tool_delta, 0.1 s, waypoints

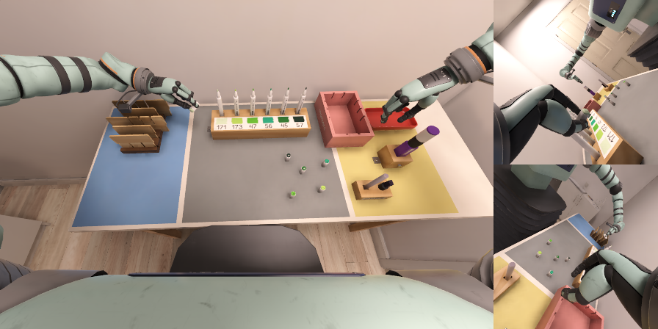R 339 343 282, 3 100 -6, -100 3 -1, 14, tips 13 20 104, 13 58 105, 5 36 62. L -152 400 376, 64 76 -6, -75 64 17, 3, tips 13 -28 104, 14 -51 106, 6 -37 56. Base. Head 0 57. Camera 552, 0 90 43, 100 0 0

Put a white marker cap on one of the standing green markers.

R500499501500500500499t500501500i500500500m500500500 L499498496505502491497t500495498i501506499m500500500 B501500500
